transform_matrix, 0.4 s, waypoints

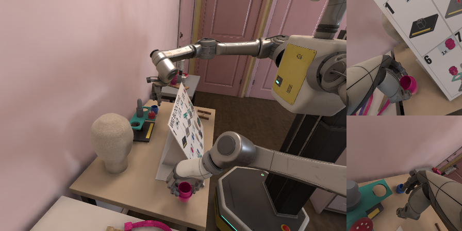R 723 -60 149, 2 -1 -100, 44 -90 2, 50, tips 13 17 134, 25 83 135, 7 84 135, -11 84 131. L 533 417 75, 0 0 -100, -100 7 0, 38, tips 14 -24 134, 25 -78 135, 6 -78 135, -11 -74 131. Base. Camera 556 786 558, 7 -86 -50, -99 -11 5
right matrix: 0.897 0.442 0.020 0.723 0.442 -0.897 -0.012 -0.060 0.013 0.020 -1.000 0.149; gripper: 0.050; thumb: 0.013 0.017 0.134; index: 0.025 0.083 0.135; middle: 0.007 0.084 0.135; ring: -0.011 0.084 0.131
left matrix: -0.069 -0.998 0.004 0.533 -0.998 0.069 -0.003 0.417 0.003 -0.004 -1.000 0.075; gripper: 0.038; thumb: 0.014 -0.024 0.134; index: 0.025 -0.078 0.135; middle: 0.006 -0.078 0.135; ring: -0.011 -0.074 0.131
base: 0.000 0.000 0.000

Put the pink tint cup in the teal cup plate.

left matrix: -0.142 -0.990 0.011 0.586 -0.990 0.142 0.003 0.409 -0.005 -0.010 -1.000 0.157; gripper: 0.023; thumb: 0.014 -0.034 0.132; index: 0.024 -0.071 0.134; middle: 0.006 -0.073 0.134; ring: -0.011 -0.072 0.131
